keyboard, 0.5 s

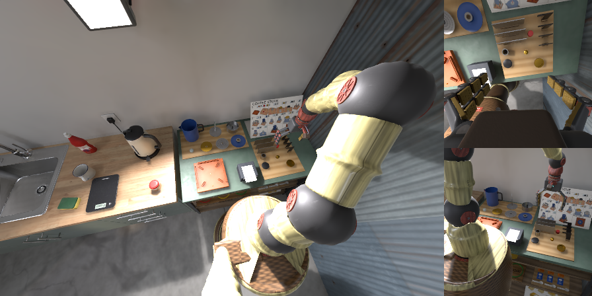R 391 732 471, 0 100 0, 99 0 11, 132. Base. Camera 1895, 0 87 50, 100 -1 0

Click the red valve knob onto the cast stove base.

> d4 f1
